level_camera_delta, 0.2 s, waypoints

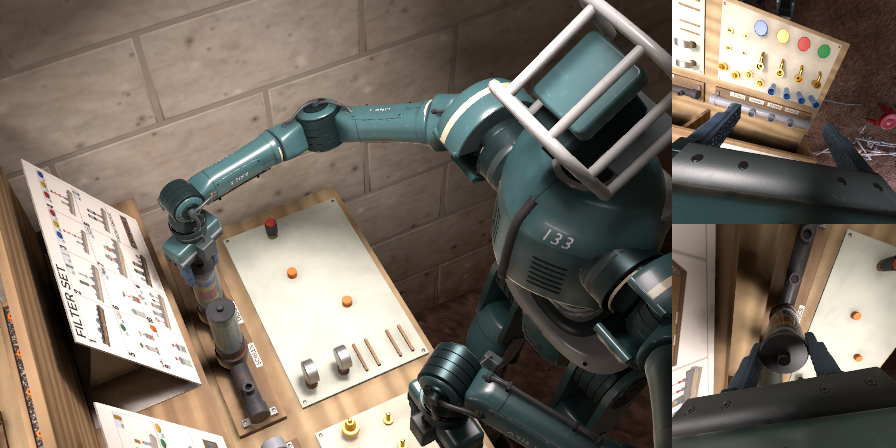R -332 1334 965, 0 100 0, 61 0 80, 56. L 90 1117 490, 0 100 0, 48 0 -88, 110. Base. Camera 1530, -4 78 62, 100 5 0

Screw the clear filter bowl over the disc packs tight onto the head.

R499499501499502501497 L500500500 B500500500
